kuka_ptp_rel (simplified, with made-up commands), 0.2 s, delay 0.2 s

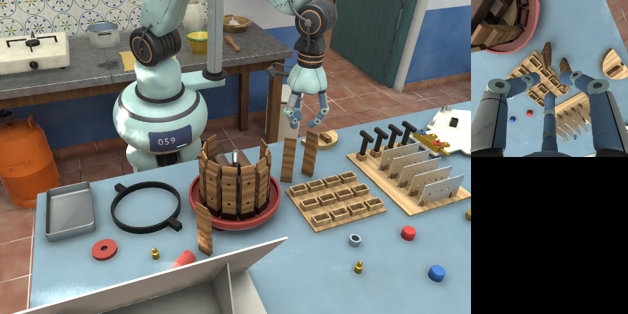R joints -34 21 94 -7 59 -72, 420 273 200, 2 -3 -100, -33 94 -3, 34, tips 0 -24 147, 21 13 147, -21 13 146. Torso joints 280. Base. Camera 1129 -180 687, -75 29 -59, 36 93 1

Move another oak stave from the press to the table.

PTP_REL {A1 4.44, A2 -0.97, A3 1.34, A4 0.26, A5 -0.61, A6 2.44}
GRIP(33.7)
